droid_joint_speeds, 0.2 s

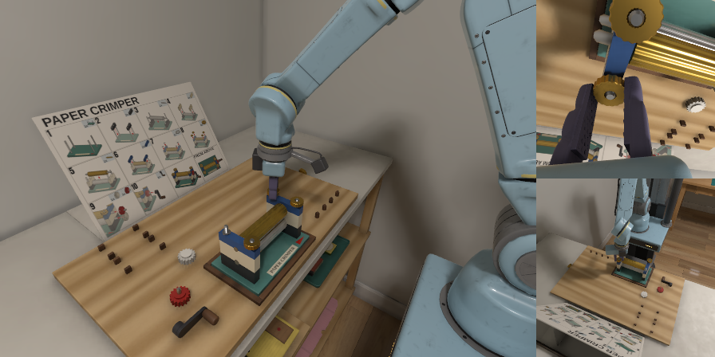R joints 0 24 10 116 -18 47 -29, 493 59 932, 1 0 -100, -50 87 0, 25. Torso joints 477. Camera 207 479 1277, 50 -69 -52, -81 -59 2

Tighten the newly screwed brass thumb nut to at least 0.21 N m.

[-0.44, 0.03, -0.55, -0.09, 0.33, 0.03, 1.86, 1.00, 0.000]
